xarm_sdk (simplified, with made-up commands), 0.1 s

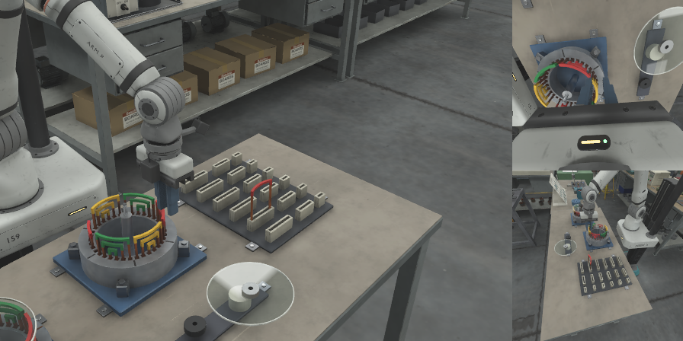R 480 164 1013, 2 0 -100, 100 9 2, 19. Camera 1246 -345 1675, -60 59 -54, 68 73 3
arm.set_servo_cartesian([480.1, 163.6, 1012.7, 179.1, 0.3, 95.1])
arm.set_gripper_position(148)

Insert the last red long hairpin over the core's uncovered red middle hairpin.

arm.set_servo_cartesian([483.5, 215.4, 1019.5, 179.6, 0.2, 95.2])
